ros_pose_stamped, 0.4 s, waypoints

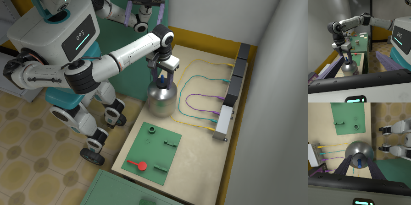R 493 27 181, 0 0 -100, -97 23 0, 64. L 346 165 346, 19 -93 -31, -98 -20 0, 128. Base. Camera 709 -528 927, -23 50 -83, 92 38 -3
right_pose: {position: {x: 0.4930, y: 0.0272, z: 0.1808}, orientation: {x: 0.619, y: -0.785, z: -0.002, w: 0.001}}
right_gripper: {position: 0.0637}
left_pose: {position: {x: 0.3461, y: 0.1646, z: 0.3460}, orientation: {x: 0.627, y: -0.510, z: 0.455, w: 0.373}}
left_gripper: {position: 0.1280}
base: {forward: 0.0000, left: 0.0000, turn_left: 0.000}

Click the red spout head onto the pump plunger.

right_pose: {position: {x: 0.4929, y: 0.0271, z: 0.1947}, orientation: {x: 0.616, y: -0.788, z: -0.004, w: 0.003}}
right_gripper: {position: 0.0639}
left_pose: {position: {x: 0.3464, y: 0.1646, z: 0.3460}, orientation: {x: 0.627, y: -0.510, z: 0.455, w: 0.373}}
